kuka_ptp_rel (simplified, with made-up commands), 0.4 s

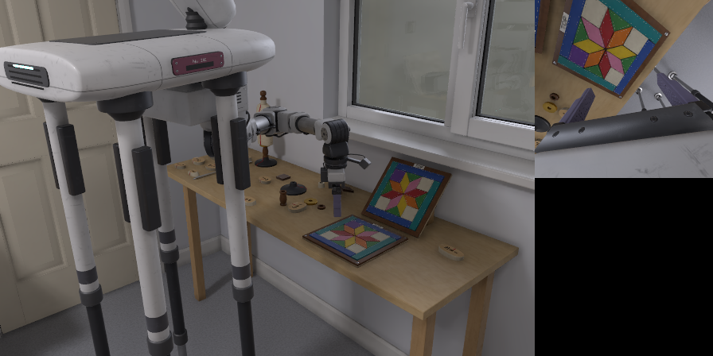R joints -24 84 87 141 94 96 -61, 460 -229 142, 3 -3 -100, -83 -56 -1, 110. Torso joints 619. Base. Camera -643 -947 741, 69 62 -36, 66 -75 -4

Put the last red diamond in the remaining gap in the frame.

PTP_REL {A1 0.22, A2 0.58, A3 -0.51, A4 -0.02, A5 -1.59, A6 0.22, A7 -0.18}
